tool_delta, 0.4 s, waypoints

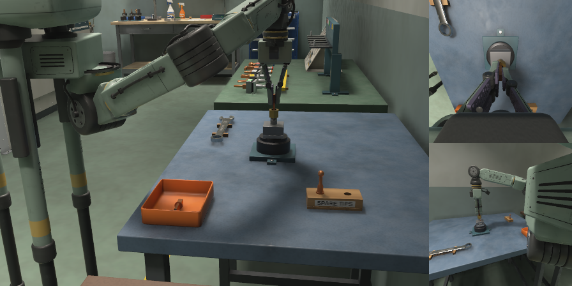R 151 272 1180, 0 100 0, 99 0 -17, 4. Base. Camera 1292, -1 32 95, 100 2 0

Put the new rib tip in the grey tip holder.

R500500503500500500529 B500500500
